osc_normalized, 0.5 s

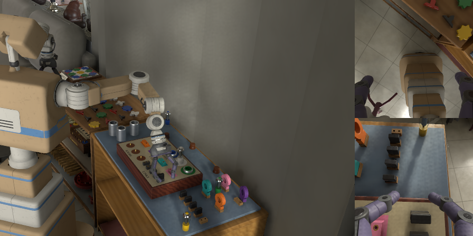R -19 -687 109, -38 -35 -86, -68 74 0, 45, tips 0 -31 145, 0 31 146. L 404 70 254, 0 0 -100, 0 -100 0, 126, tips 0 75 146, 0 -74 147. Base. Camera -1322 -980 1079, 87 18 -46, 23 -97 6

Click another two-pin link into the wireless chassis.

[-0.302, -0.582, -0.119, 0.081, -0.093, 0.006, 0.25, 0.000, 0.000, 0.000, 0.000, -0.017, -0.001, -0.002, -0.002, 0.001, 0.000, 0.000, 0.000, -1.00, 0.000, 0.000, 0.000, 0.000, 0.000, 0.000, 0.000, 0.000, 0.000]
